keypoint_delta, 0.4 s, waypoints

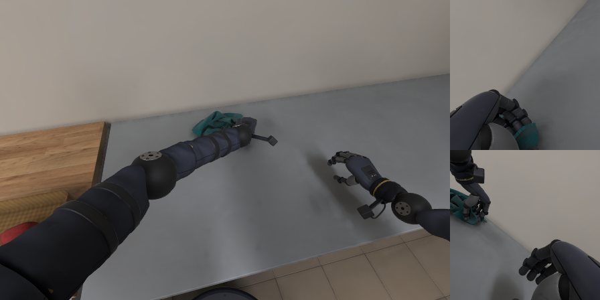R 364 574 392, -19 83 53, -27 -56 78, 34, tips 15 23 124, 21 71 125, 4 72 125, -13 72 122, -28 74 109. L 102 622 595, 8 95 29, -26 30 -92, 28, tips 15 -26 124, 21 -69 125, 4 -69 125, -12 -68 122, -27 -70 109. Base. Head 0 50. Camera 1450, 0 77 64, 100 0 0

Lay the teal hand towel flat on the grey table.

R500500500501502496498497503t500500500i500500500m500501500r500501500l500500500 L499500500502498504499501496t500498500i500502501m500502500r500503500l500504500 B500500500 E499500
